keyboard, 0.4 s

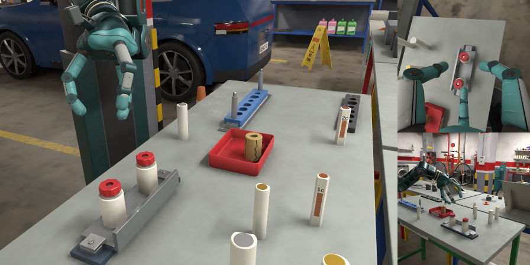R -155 190 518, 3 84 -55, -69 42 60, 70, tips 0 -43 152, 37 22 152, -37 21 152. Base. Camera 1246, -1 42 91, 100 2 0

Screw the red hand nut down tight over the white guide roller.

esc
